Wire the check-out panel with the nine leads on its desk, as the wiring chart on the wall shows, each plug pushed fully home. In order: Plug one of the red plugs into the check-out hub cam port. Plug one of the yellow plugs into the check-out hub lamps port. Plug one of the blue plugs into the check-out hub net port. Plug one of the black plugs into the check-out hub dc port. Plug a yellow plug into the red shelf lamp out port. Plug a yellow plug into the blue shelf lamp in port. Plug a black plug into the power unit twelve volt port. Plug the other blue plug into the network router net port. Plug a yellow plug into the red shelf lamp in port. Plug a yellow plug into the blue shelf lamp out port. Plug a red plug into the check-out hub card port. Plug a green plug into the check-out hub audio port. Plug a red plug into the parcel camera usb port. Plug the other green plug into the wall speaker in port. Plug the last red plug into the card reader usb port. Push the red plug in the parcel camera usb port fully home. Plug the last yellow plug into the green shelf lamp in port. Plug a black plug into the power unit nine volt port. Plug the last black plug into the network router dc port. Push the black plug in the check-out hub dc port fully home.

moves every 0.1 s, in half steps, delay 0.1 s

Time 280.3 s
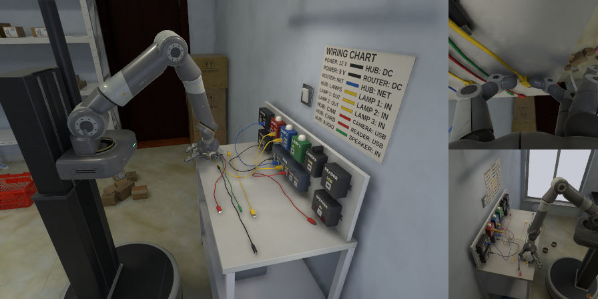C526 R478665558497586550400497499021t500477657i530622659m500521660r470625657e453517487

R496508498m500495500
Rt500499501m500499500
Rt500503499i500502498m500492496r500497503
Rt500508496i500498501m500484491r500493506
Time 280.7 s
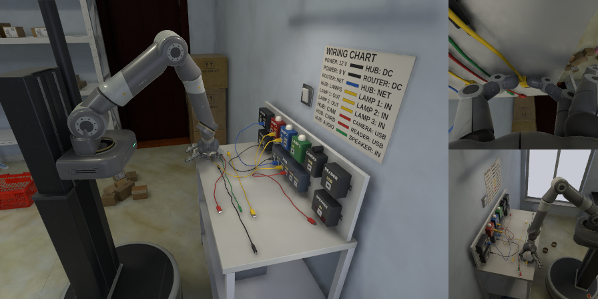C526 R478665558497586550400497499014t500479657i530621660m500517660r470625657e453517487

Rt500513493i500494504m500478486r500493506
R496504498i500493505m500480488r500492506
R496496498t500514494i500495504m500479488r500492506
R498486498i500498501r500492506
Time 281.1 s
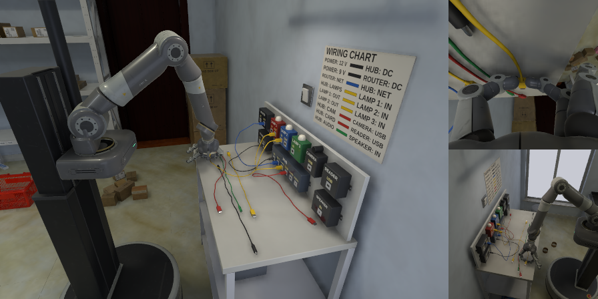C526 R478665558497586550400497499010t500480656i530611668m500514659r470617663e453517487

R500474500t500513494m500480489r500492505
R500466500t500509496i500499501m500485492r500492505
R498456500t500506498m500490495r500492505
R500452500r500492505
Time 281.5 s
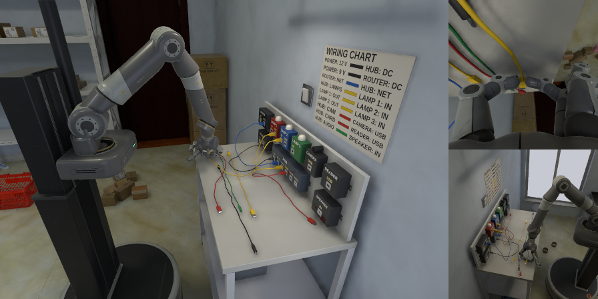C526 R478660558497586550400496500009t500481657i530605673m500514660r470607670e450513488

R500458500t500506497r500493504
R500472500i500501499r500496502
R500486500
Ri500499500r500499500
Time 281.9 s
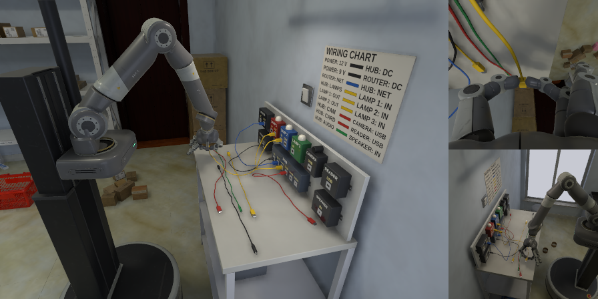C526 R478652558497586550400496500010t500481657i530607671m500514660r470599675e443507489

Ri500497502r500498500
Ri500495502r500498501
Ri500508494r500508496
Ri500513491r500514492
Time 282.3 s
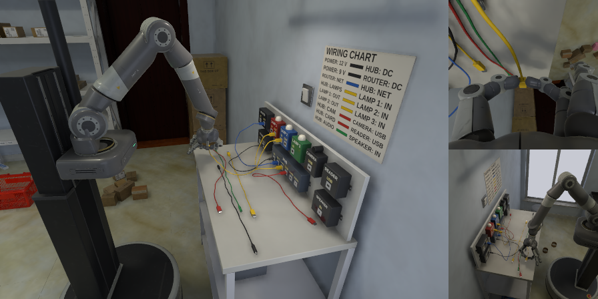C526 R478651558496586550400496499010t500481657i530604672m500514660r470597675e443506489

Ri500514491r500514492
Ri500513490r500514491
Ri500510492r500513490
Ri500505496r500510492
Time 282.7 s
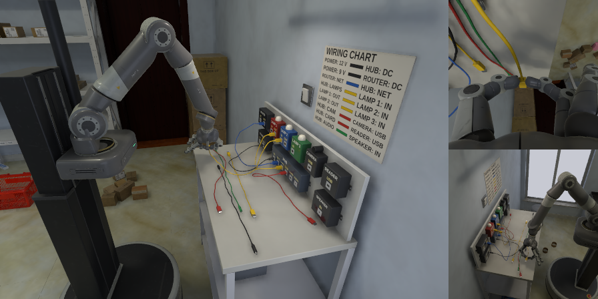C526 R478651558496586550400496499010t500481657i530619662m500514660r470613666e443506489

Ri500505495r500508493
Rr500506494
hold
hold
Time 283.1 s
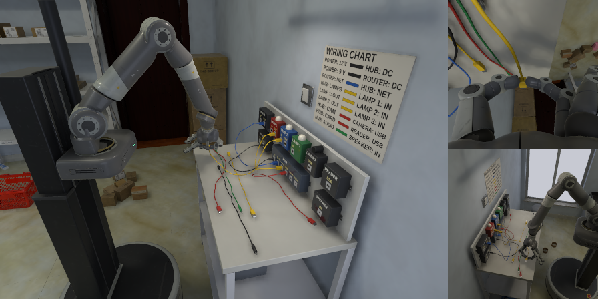C526 R478651558496586550400496499010t500481657i530623659m500514660r470624657e443506489

R508496499500506500500
R516490496500512500500
R527484493500518500500
R535482492498524500500
